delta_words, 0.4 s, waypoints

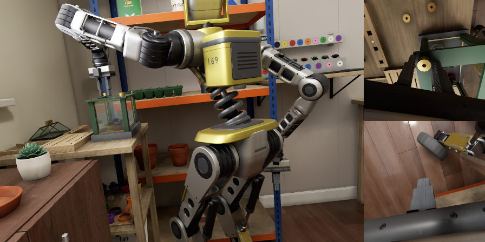R 364 505 1009, -4 99 -14, -100 -3 6, 0. L -357 25 1132, 0 100 0, 94 0 -33, 31. Base. Camera 1033, -2 17 99, 99 10 0

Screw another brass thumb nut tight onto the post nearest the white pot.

R open 1 L right 0 cw 11 close 15 B500500500
